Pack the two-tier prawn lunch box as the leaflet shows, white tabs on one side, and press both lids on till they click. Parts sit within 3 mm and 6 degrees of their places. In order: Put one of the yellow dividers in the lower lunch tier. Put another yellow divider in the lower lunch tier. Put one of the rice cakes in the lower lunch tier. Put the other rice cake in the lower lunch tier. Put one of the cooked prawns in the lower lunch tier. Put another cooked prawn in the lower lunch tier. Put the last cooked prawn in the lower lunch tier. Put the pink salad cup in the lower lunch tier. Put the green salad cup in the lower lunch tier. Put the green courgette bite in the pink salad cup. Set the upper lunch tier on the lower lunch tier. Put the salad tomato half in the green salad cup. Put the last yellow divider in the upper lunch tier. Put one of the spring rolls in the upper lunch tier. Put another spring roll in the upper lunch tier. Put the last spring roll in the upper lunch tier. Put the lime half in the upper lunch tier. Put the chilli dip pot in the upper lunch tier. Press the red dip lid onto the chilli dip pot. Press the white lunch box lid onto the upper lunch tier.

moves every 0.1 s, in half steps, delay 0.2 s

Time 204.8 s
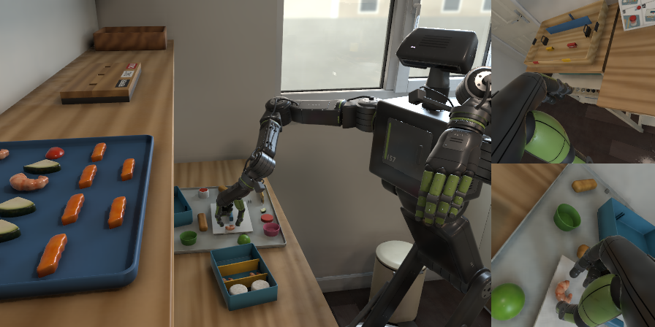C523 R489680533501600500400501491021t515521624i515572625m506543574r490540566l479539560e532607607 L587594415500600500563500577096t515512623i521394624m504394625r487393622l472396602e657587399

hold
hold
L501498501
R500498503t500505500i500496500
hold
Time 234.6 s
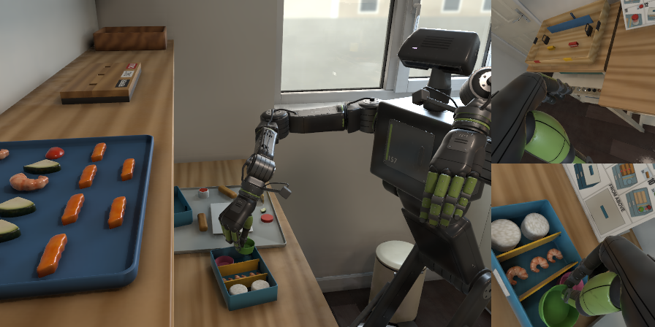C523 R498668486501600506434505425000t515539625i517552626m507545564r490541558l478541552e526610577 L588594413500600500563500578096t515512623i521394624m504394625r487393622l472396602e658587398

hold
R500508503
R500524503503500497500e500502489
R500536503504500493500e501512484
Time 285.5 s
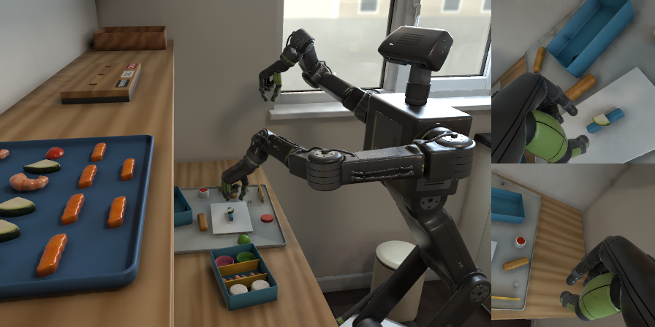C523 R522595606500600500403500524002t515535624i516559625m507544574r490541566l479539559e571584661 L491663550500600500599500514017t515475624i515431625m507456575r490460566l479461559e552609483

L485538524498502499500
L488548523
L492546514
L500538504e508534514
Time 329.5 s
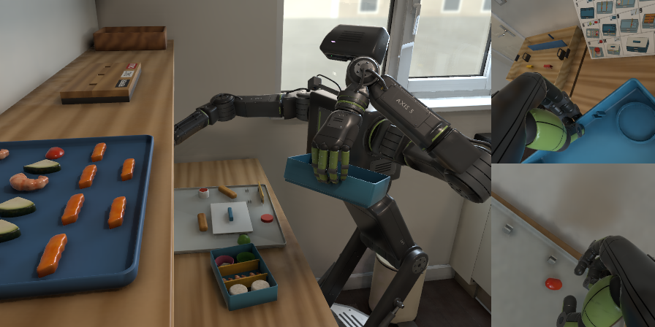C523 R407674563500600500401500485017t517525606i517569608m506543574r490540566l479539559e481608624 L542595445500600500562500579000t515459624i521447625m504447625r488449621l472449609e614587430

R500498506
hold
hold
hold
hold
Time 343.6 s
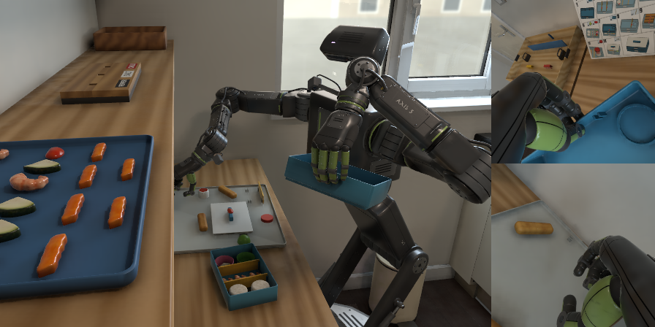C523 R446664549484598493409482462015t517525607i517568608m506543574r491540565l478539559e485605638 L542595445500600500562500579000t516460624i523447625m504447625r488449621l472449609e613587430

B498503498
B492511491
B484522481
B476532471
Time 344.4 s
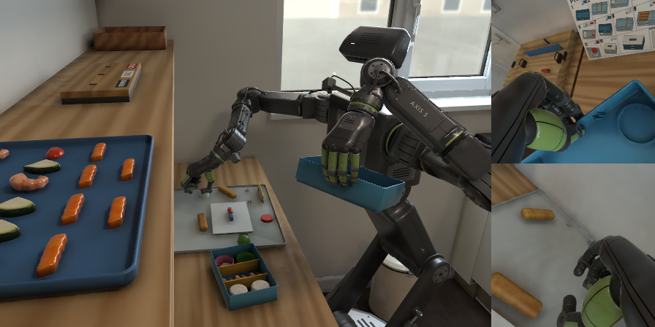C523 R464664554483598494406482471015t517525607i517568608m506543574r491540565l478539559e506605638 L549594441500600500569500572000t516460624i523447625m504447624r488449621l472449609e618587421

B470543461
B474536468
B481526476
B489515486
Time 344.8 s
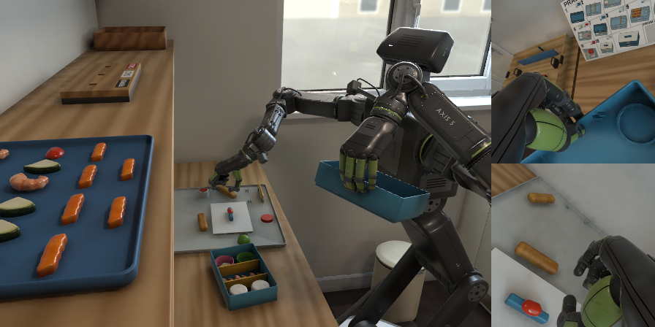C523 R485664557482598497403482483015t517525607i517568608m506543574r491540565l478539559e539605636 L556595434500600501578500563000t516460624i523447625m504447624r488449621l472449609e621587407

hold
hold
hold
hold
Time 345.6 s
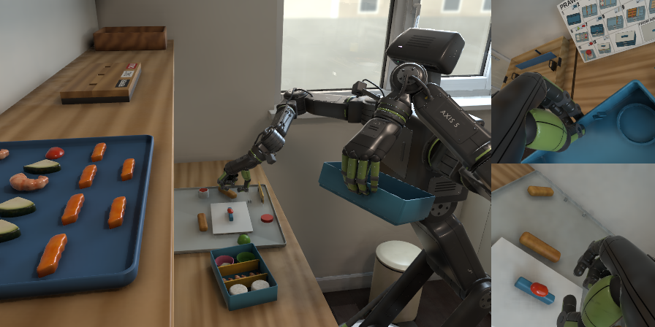C523 R491664559483598497403482486015t517525607i517568608m506543574r491540565l478539559e550605634 L557595433500600500580500560000t516460624i523447625m504447624r488449620l472449609e622587401

hold
Ri499501501
Rt501496507i498507509 L503496502
Rt501484515i497520516
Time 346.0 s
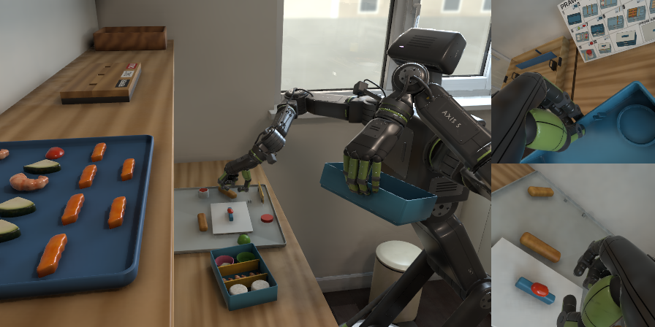C523 R491664558483598497402482487015t517525607i517568608m506543574r491540565l478539559e550605634 L557595433500600500580500560000t516460625i522448625m504447624r488449620l472449609e622587401

Rt499471516i498531514
Rt499469509i500525506
Rt498479502
Ri501506498 Li497521489r500502499
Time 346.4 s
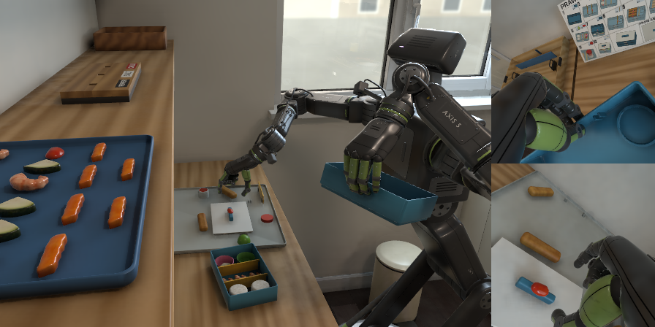C523 R491664558482598497403482487051t517503624i514596625m506543574r491540565l478539559e550605634 L557594433500600500580500560000t516460625i522448625m504447624r488449620l472449609e622587401

Rt499497499
hold
Ri500501500
hold
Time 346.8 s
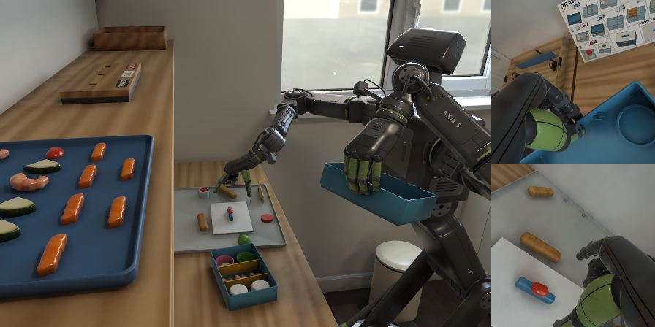C523 R491664559483598497402482487070t516489623i515605623m506543574r491540565l478539559e550605634 L557594433500600500580500560000t515460625i521448625m504447624r488449620l472449609e622587401

hold
R501498503t500510501i500490502
R499498502t500517501i500482502
R499498502t500516501i500483501
Rt500513500i500488500
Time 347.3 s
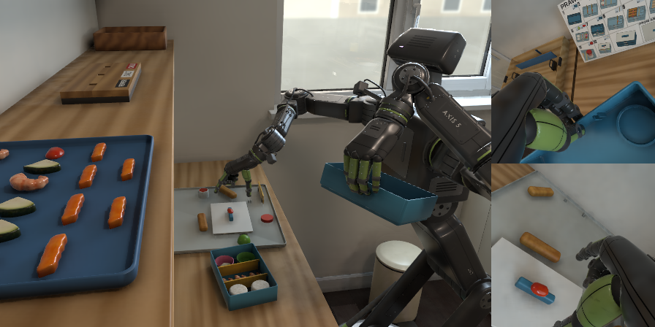C523 R491664559482598497402482487063t516494624i515600625m506543574r491540565l478539559e551605634 L557594433500600500580500560000t515460625i521448625m504447624r488449620l472449609e622587401

Rt500514500i500488500
Rt500514500i500487500
Rt500512500i500488500
Rt500509500i500489500
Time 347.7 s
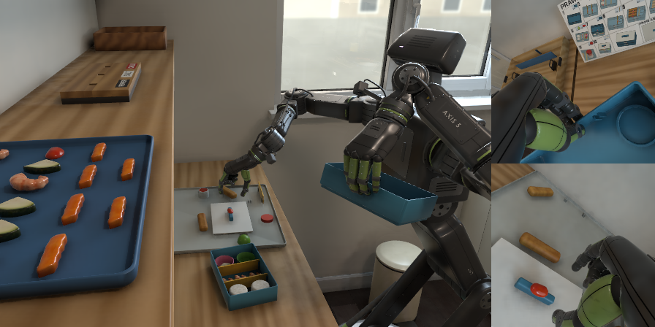C523 R490664559483598497402482487031t515515624i515578625m506543574r491540565l478539559e550605634 L557594433500600500580500560000t515460625i521448625m504447624r488449620l472449609e622587401

Rt500508500i500495500
Rt500502500i500496500
Rt500503500
Ri500495499m500500499
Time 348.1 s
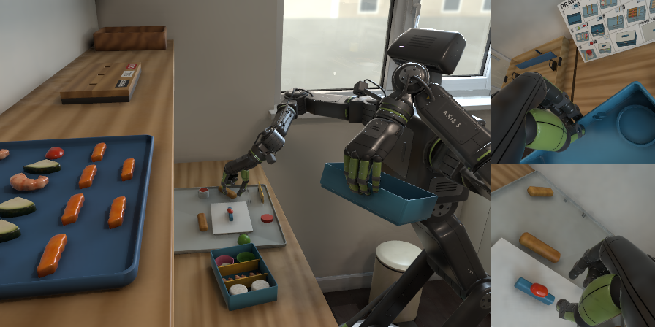C523 R490664559483598497402482487017t515525624i515569625m506543574r491540565l478539559e550605634 L557594433500600500580500560000t515460625i521448625m504447624r488449620l472449609e622587401

Ri500499500m500501500
Rt500503499i500496499m500500499l500500499
Rt499500500i500501500m500500501l501500500
Rm500500501
Rl500500501
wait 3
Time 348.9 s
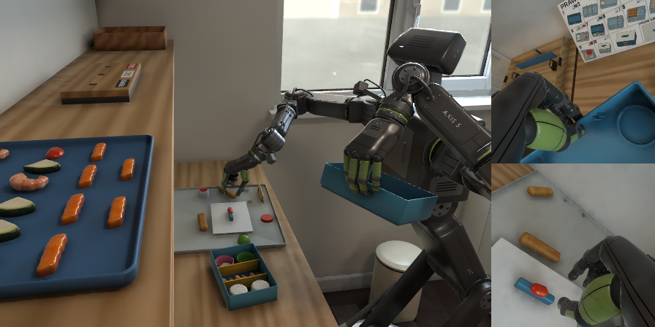C523 R490664559483598497402482487014t515526624i516567625m506543574r491540566l479539560e550605634 L557594433500600500580500560000t515460625i521448625m504447624r488449620l472449609e622587401

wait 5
R502498504
hold
hold
hold
R496516486500492500500
R493534473501482498500
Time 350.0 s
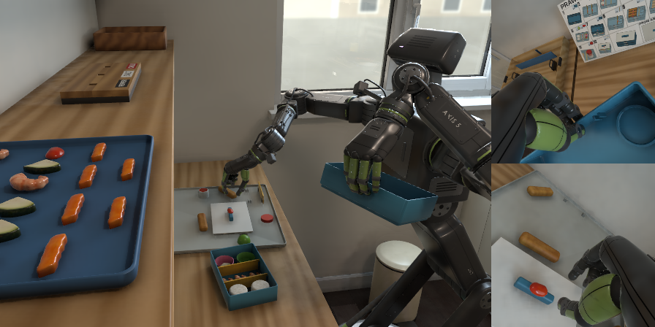C523 R491664559482598497403482487014t515526624i516567625m506543574r491540566l478539560e551605635 L557594433500600500580500560000t515460625i521448625m504447624r488449620l472449609e622587401

R494546474501482498500
R495548481500486500500
R499542490499492502500
R503530499
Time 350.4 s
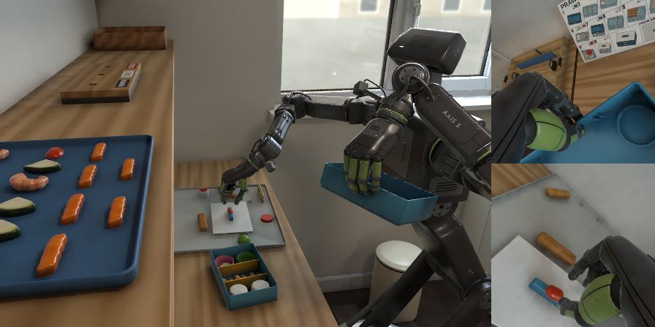C523 R489674553484599496405484475014t515526624i516567625m506543574r491540566l478539560e548609631 L557595433500600500580500560000t515460625i521448625m504447624r488449620l472449609e622587401

R503514502 Lt503469484i498522488m501504498r500501500
hold
hold
Lr501503499
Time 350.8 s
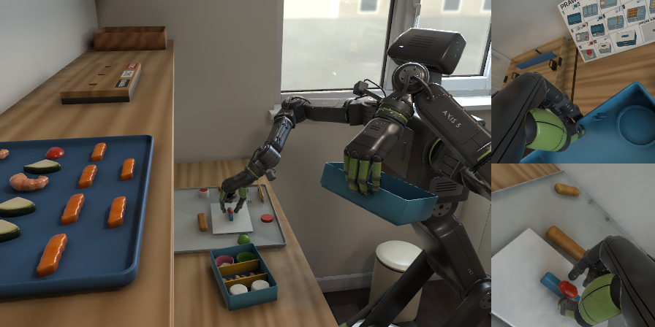C523 R489678553483598495405483474014t515526624i516567625m506543574r491540566l478539560e548612630 L557594433500600500580500560000t515460624i521448625m504447624r487448621l472449609e622587401

hold
R501500503
hold
hold
hold
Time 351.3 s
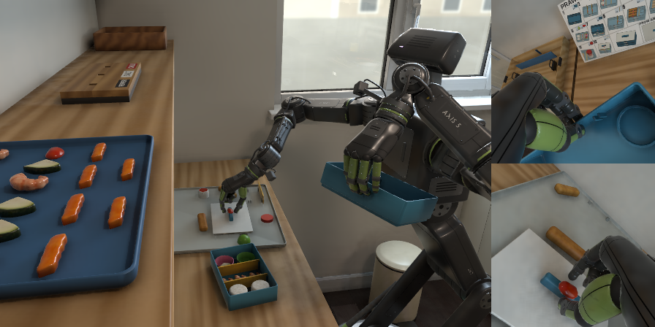C523 R489678553483598495405483474014t515526624i516567625m506543574r491540566l478539560e548612630 L557594433500600500580500560000t515460624i521448625m504447624r488448621l472449609e622587401

Rt500505500i499497500
hold
Rt500505500i500496500
Rt500505500i500496500
Ri500496500
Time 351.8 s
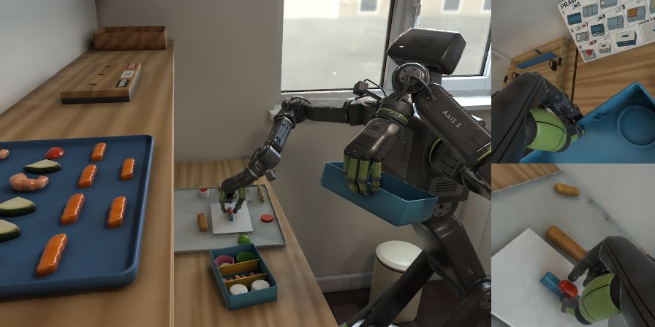C523 R489678553483598495405483474009t515531624i515565625m506543574r491540566l478539560e548612630 L557594433500600500580500560000t515460624i521448625m504447624r488448621l472449609e622587401

Rt500502499i500498499
R502498501m500500498r499500499l500500498
Rm500500497r499500498
Rl501500498
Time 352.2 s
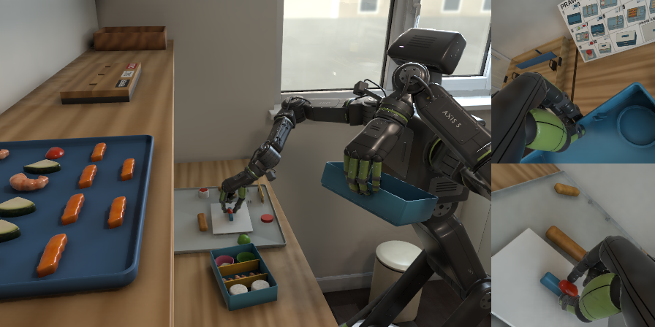C523 R489678553483598495405483474007t515531625i515563625m506543574r491540566l478539560e548612630 L557594433500600500580500560000t515460624i521448625m504447624r488448621l472449609e622587401

Rm500500498r500501498
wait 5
R502486501
R502474501e497482498 Lt504468484i498521489m500503499
R502460501
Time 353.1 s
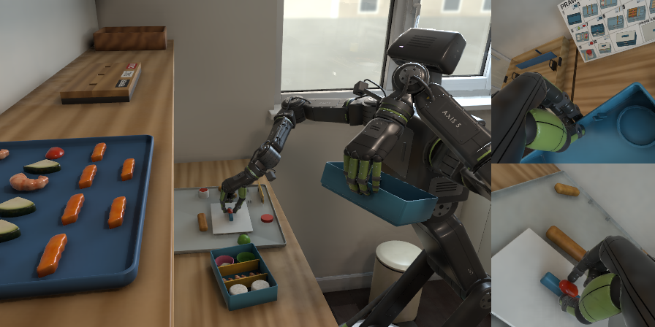C523 R489678553483599495405483474008t515531624i515564625m506544571r490541563l479540557e548612631 L557594433500600500580500560000t515460624i521448625m504447624r488448621l472449609e622587401

R503454502
R502466501
hold
hold
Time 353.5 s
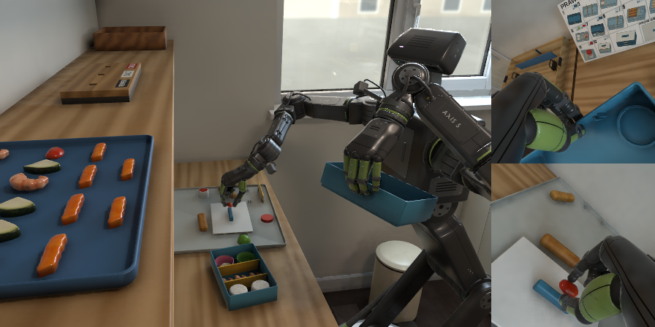C523 R489670553483598495405482474008t515531624i515564625m506544571r490541563l479540557e548607632 L557594433500600500580500560000t515460624i521448625m504447625r488448621l472449609e622587401

hold
R509496473499498497500
R516492440
R521488415502498497500e460494433
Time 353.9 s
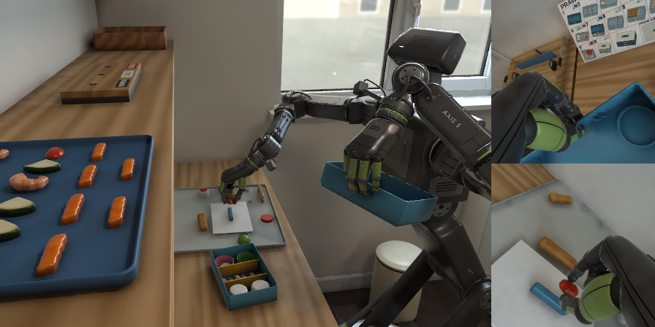C523 R489670552484599496405483474008t515531624i515564625m506544571r490541563l479540557e548607631 L557594433500600500580500560000t515460624i521448625m504447625r488448621l472449609e622587401

R523488403503496495500
R524486397502496497500
R526488398500496496500
R525486399500496496500e473496411
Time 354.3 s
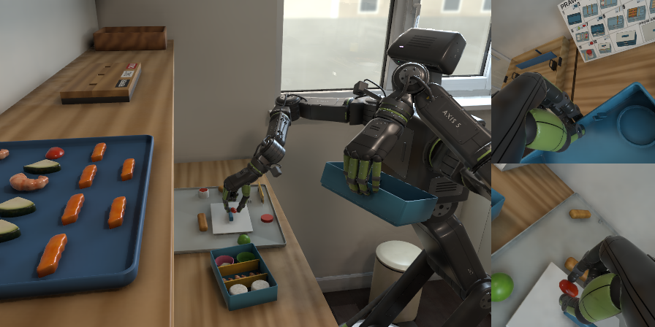C523 R494667530487599496405487471008t515531624i515564625m506544571r490541563l479540557e539607614 L557595433500600500580500560000t515460624i521448625m504447625r488448621l472449609e622587401

R525486399502496497500e477490407
R525486399502496497500e484492403
R526488402500496496500
R522486413500498496500
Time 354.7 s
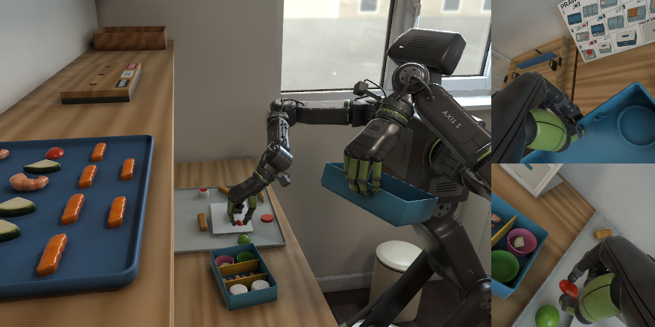C523 R499665507491600497406491468008t515531624i515564625m506544571r490541563l479540557e534606593 L557595433500600500580500560000t515460624i521448625m504447625r488448621l472449609e622587401

R518490432502498497500
R509492464500498500500
R505496491
hold
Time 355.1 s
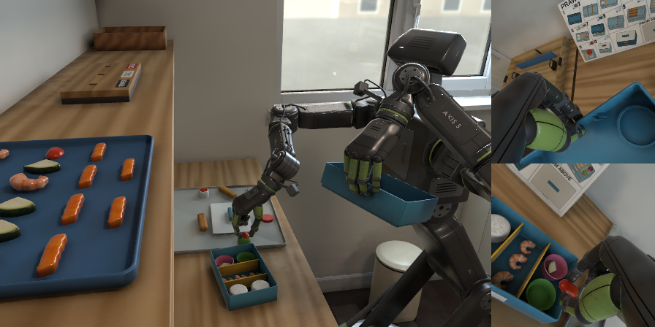C523 R503663492494600498406494466008t515531624i515564625m506544571r490541563l479540557e534606579 L557595433500600500580500560000t515460624i521448625m504447625r488448621l472449609e622587401

hold
Rt501503500m500500499l500500499
R502498501
B500502499
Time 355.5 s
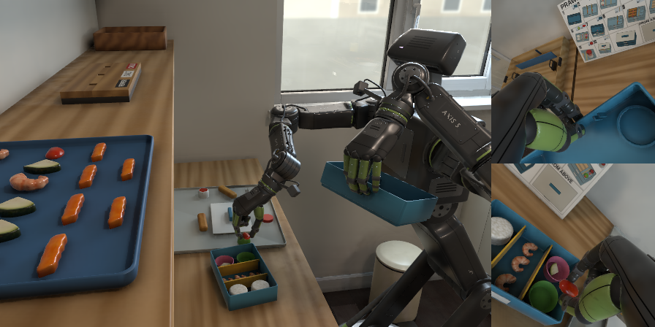C523 R503663492494600497406493466008t515531624i515564625m506544571r490541563l479540557e534606579 L557594433500600500580500560000t515460624i521448625m504447625r488448621l472449609e622587401

B501506498
B501508497
hold
hold
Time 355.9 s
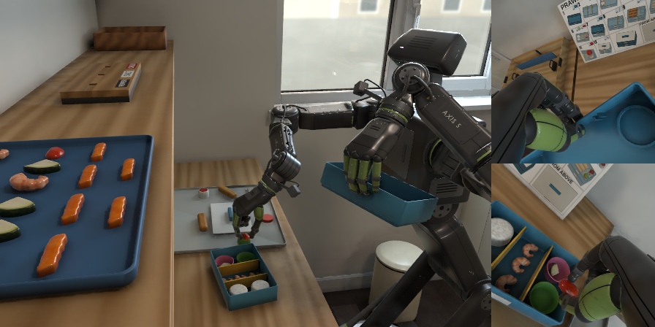C523 R503663491493600497406493467007t515532625i515564625m507544570r490541563l479540557e534606577 L557594432500600500580500560000t515460624i521448625m504447625r488448621l472449609e621587399

hold
hold
hold
hold
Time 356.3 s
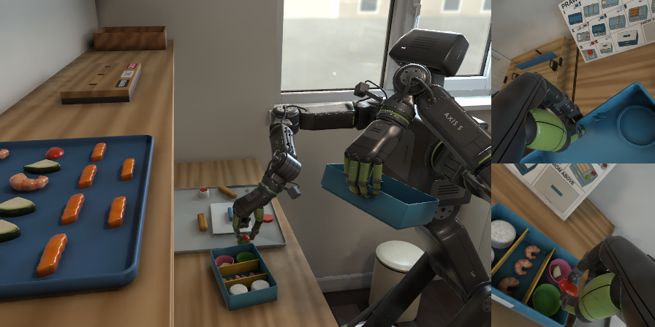C523 R503663491493600497406493467007t515532625i515564625m507544570r490541563l479540557e534606578 L557594432500600500580500560000t515460624i521448625m504447625r488448621l472449609e621587399

hold
R503498499
hold
R503498502
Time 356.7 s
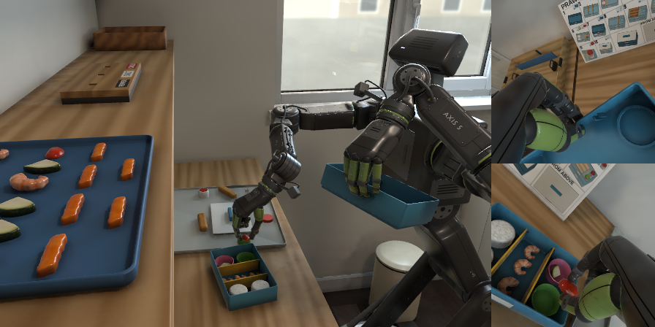C523 R503663490493600498406493467007t515532625i515564625m507544570r490541563l479540557e534606577 L557595431500600501580500560000t515460624i521448625m504447625r488448621l472449609e621587399

hold
hold
L503496504
R501502503 Le504494497
R496518503502500497500
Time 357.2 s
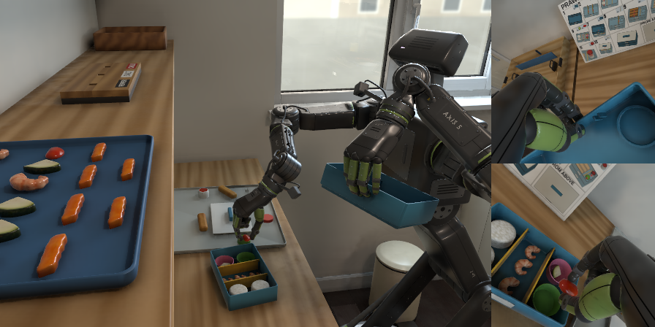C523 R503663490493600498406493467007t515532625i515564625m507544570r490541563l479540557e534606577 L557594431500600500580500560000t515460624i521448625m504447625r488448621l472449609e621587399

R492536502502498492500
R494550503502498492500
R495542504502500497500
R501532503
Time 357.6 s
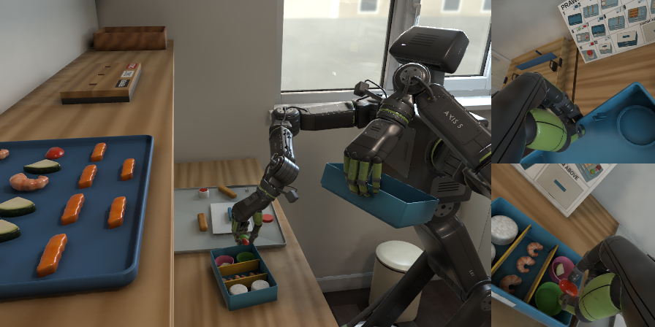C523 R502668490497600499406496466007t515532625i515564625m507544570r490541563l479540557e535608576 L557594432500600500580500560000t515460624i521448625m504447625r488448621l472449609e622586399

R503522502
R503516504
R501512503
R501506503t499502499
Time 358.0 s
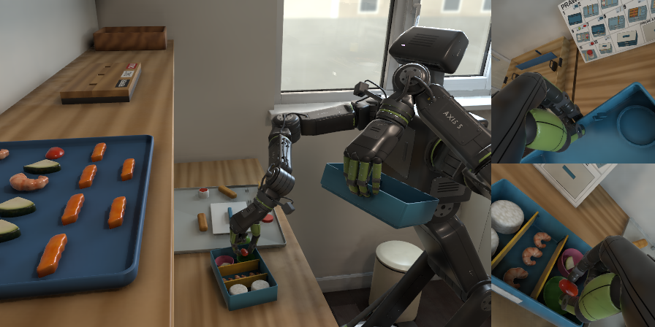C523 R502676490498600500406498466007t515532625i515564625m507544570r490541563l479540557e535613575 L557594431500600500580500560000t515460624i521448625m504447625r488448621l472449609e622586399

hold
hold
hold
hold
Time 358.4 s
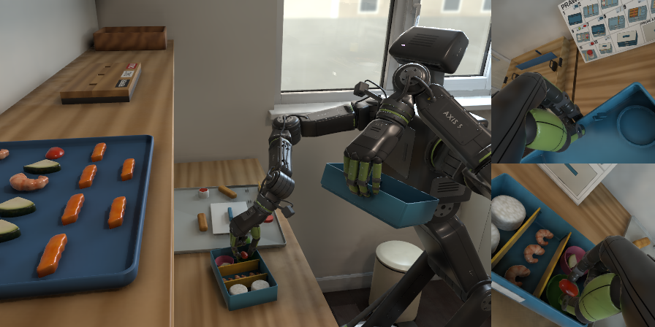C523 R502678490498600500406498466007t515532624i515564625m507544570r490541563l479540557e535614575 L557594431500600500580500560000t515460624i521448625m504447625r488448621l472449609e622586399

hold
R501496503
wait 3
Rt500501500i500499500
Rt500501500i500499500
Rt500498500i500502500
hold
hold
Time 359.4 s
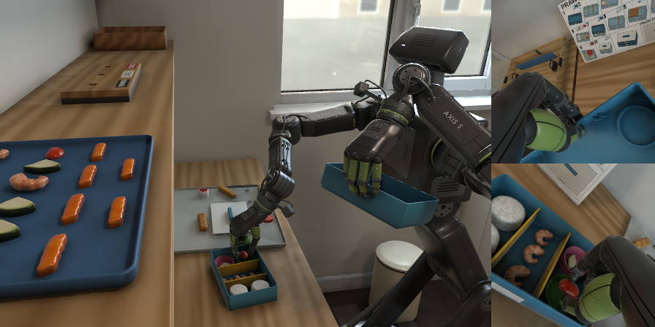C523 R502678490498600500406498466008t514531624i515564625m507544570r490541563l479540557e535614575 L557594431500600500580500560000t515460624i521448625m504447625r488448621l472449609e622586399

Rt500498500i500499500m500500501r500500501l500500501
Ri500499500m500500502r500500502l500500502
Rt501498500i500500501
Ri500501500m500500502r500500502
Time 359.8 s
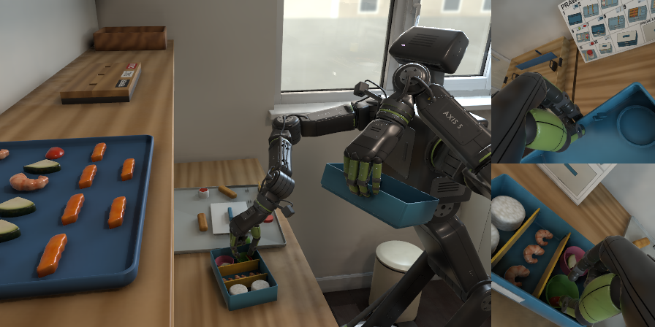C523 R502678490498600500406498466011t514529624i515565625m507544570r490541563l479540557e535614575 L557594431500600500580500560000t515460624i521448625m504447625r488448621l472449609e622586399

R503482504m500500502l500500501 Lt505468484m500504498r500503498
R503460504r500499501e496474500
R501448503m500500502e496468500
R501448503e497470498
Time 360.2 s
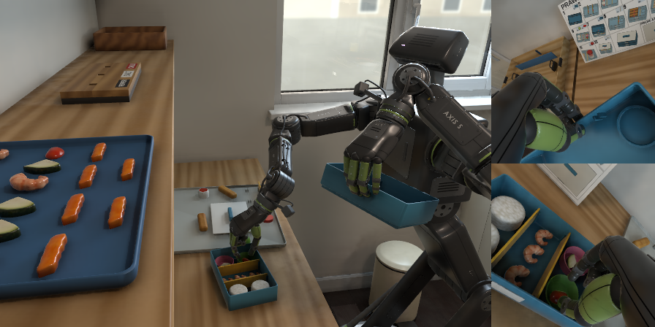C523 R502677490498600500406498466012t515528624i515566625m507544573r490541565l478539559e535613575 L557594431500600500580500560000t515460624i521448625m504447625r488448621l472449609e622586399

R501462503
R503482504
hold
Lr500501499
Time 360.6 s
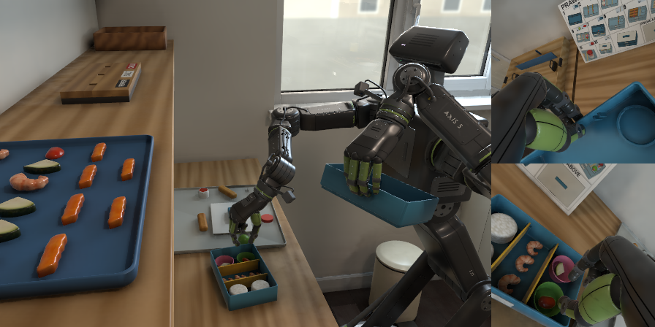C523 R502667490498600500406498466012t515528624i515566625m507543574r490540566l478539559e534607576 L557594431500600500580500560000t516460624i521448625m504447624r488449620l472449609e622586399

hold
Rt508503501i500504501m499500502r500500501
R502498501t532517496i499526500m499504522r500499511l500500502
Rt548536482i503552491m496540549r498514540l499502522
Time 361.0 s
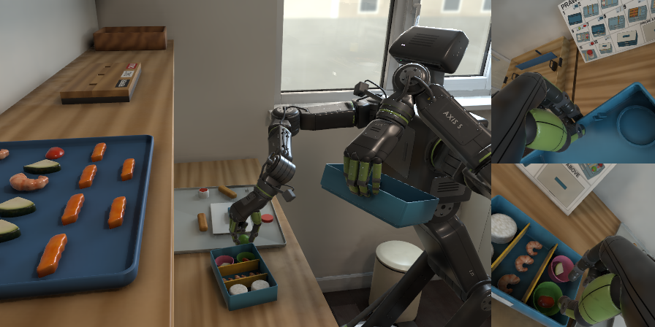C523 R502666490498600500406498466012t515528624i515566625m507543575r490540566l478539559e534607576 L557594431500600500580500560000t516460624i521448625m504447624r487448620l472449609e622586399

Rt542552466i508564476m494591536r494561552l490530543
Rt514557457i509546476m499603501r493596525l483568533
Rt493543465i508523484m503569478r495588490l483578502
Rt490521482i505507494m504521487l487552483
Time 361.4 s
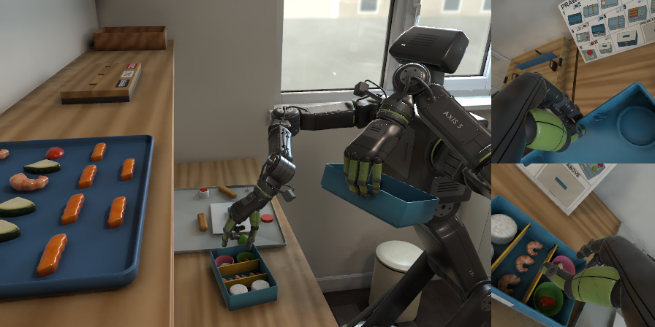C523 R502666490498600500406498466032t570570601i520627612m501607626r486575619l476554596e534607576 L557594431500600500580500560000t516460624i521448625m504447624r487448620l472449609e622586399

Rt491506497i500496504m501503498l497517490
Rt497492507i493471521m499476515r500490508l499501499
Rt492478513i491440525m499424514r502444521l503475515
Rt483464511i494424515m502400478r506407496l513435506
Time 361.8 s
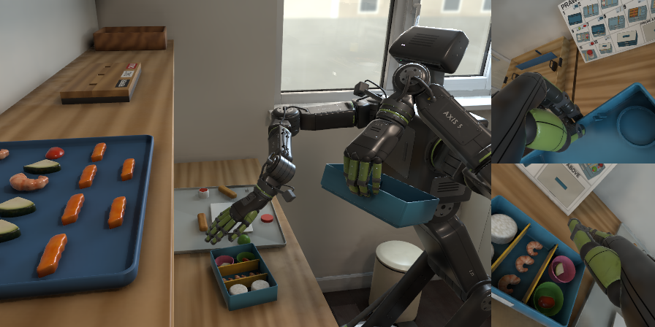C523 R502666490498600500406498466027t560601575i526637604m504649606r483643600l459620588e534607576 L557594431500600500580500560000t516460624i521448625m504447624r487448620l472449609e622586399

Rt470456500i498439503m503427455r507416456l518425475
Rt472464493m503470460r504456447l512448459
Rt482478495m501495484l508484468
Rt491490498i501497499m500498493r500500492
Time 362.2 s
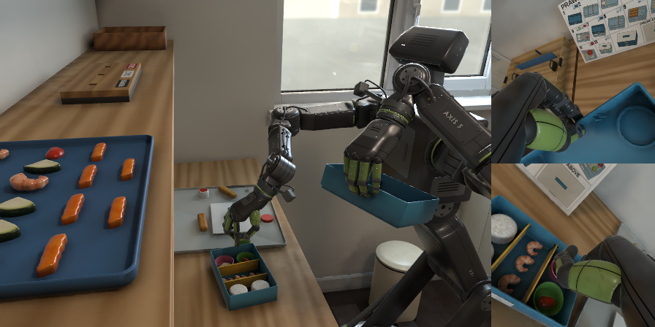C523 R502666490498600500406498466000t535560586i516554626m506546586r489542584l473543583e534607576 L557594431500600500580500560000t516460624i521448625m504447624r487448620l472449609e622586399

Rt497498498m500500495r500500498l501500495
Rt498498498i500498500l500501496
Ri500498500
Ri500499500
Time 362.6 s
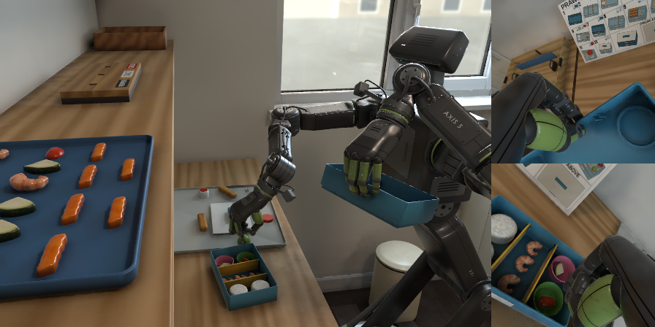C523 R502666490498600500406498466000t522545582i517549625m506543575r490540567l478538562e534607576 L557594431500600500580500560000t516460624i521448625m504447624r487448620l472449609e622586399

hold
hold
R502494505499510502500
R503492506498520503500 Lt504468484r500501500
R505494507497526505500
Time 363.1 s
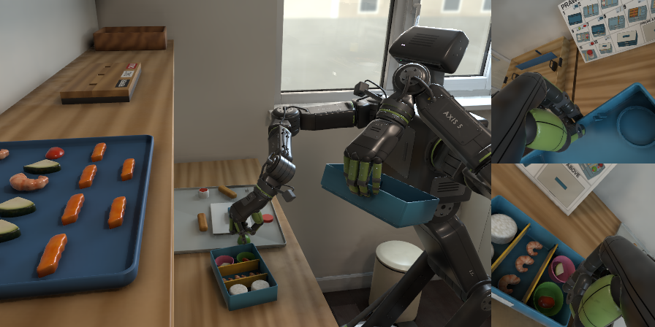C523 R502666490498600500406498467000t521544581i517547624m506544574r490540566l478539560e535607575 L557594431500600500580500560000t516460624i521448625m504447624r487448620l472449609e622586399

R507498508499532506500
R507498508499534506500
R505498507499536506500
R505498507501536507500
